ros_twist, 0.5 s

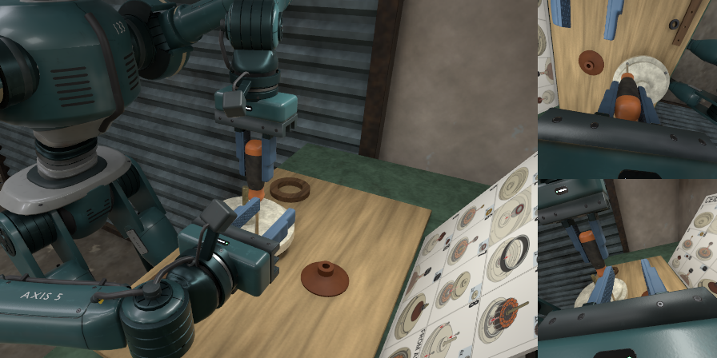R 541 -91 1022, -1 100 0, 100 1 0, 44. L 473 -18 1037, 0 0 -100, -100 -3 0, 29. Base. Camera 759 -464 1318, -44 75 -49, 86 51 0

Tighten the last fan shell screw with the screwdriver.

right_twist: {linear: {x: 0.000, y: 0.000, z: 0.000}, angular: {x: 0.00, y: 0.00, z: 0.00}}
right_gripper: {position: 0.044}
left_twist: {linear: {x: 0.004, y: -0.002, z: 0.000}, angular: {x: 0.01, y: 0.00, z: -2.16}}
left_gripper: {position: 0.000}
cmd_vel: {linear: {x: 0.000, y: 0.000}, angular: {z: 0.000}}
